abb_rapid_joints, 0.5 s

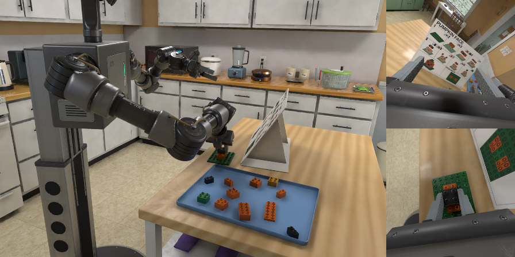R joints 62 6 -70 83 -62 -23 -108, 533 117 46, 16 59 -79, 96 -26 0, 31. L joints 6 62 32 143 -67 -21 -48, 482 393 319, 92 -27 -28, -15 -90 40, 110. Torso joints 769. Camera 478 -1080 537, -6 95 -32, 100 7 2
T_ROB_R: MoveAbsJ [62.4,5.8,-70.1,83.4,-61.7,-23.3,-107.6], vmax, fine, tool0;
T_ROB_R: g_MoveTo 30.8;
T_ROB_L: MoveAbsJ [6.3,61.8,31.9,142.8,-67.4,-21.4,-48.4], vmax, fine, tool0;
T_ROB_L: g_MoveTo 110.0;
Set_torso [769.5];

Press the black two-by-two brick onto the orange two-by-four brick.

T_ROB_R: MoveAbsJ [63.4,5.9,-69.6,84.7,-62.9,-23.1,-106.1], vmax, fine, tool0;
T_ROB_R: g_MoveTo 0.0;
T_ROB_L: MoveAbsJ [6.5,62.0,31.7,142.8,-67.4,-21.4,-48.3], vmax, fine, tool0;
